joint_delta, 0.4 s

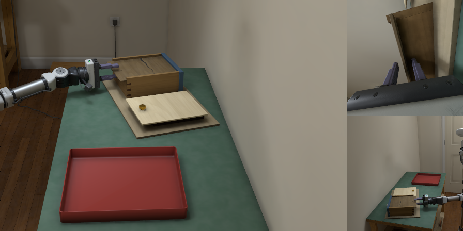R joints -79 35 80 91 73 18 -19, 884 118 86, 93 -36 1, 1 0 -100, 35. Torso joints 667. Base. Camera -182 -1336 865, 61 63 -48, 73 -68 4

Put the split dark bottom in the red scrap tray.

R500500500500500500500465
